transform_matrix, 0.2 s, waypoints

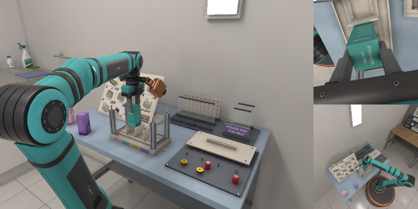R 407 47 988, 0 0 -100, 98 -19 0, 43. Base. Camera -402 -427 1377, 85 37 -37, 40 -92 -1
matrix: 0.191 0.982 0.003 0.407 0.982 -0.191 0.001 0.047 0.002 0.002 -1.000 0.988; gripper: 0.043
base: 0.000 0.000 0.000

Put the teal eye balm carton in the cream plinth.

matrix: 0.191 0.982 0.003 0.407 0.982 -0.191 0.001 0.047 0.002 0.003 -1.000 0.983; gripper: 0.033
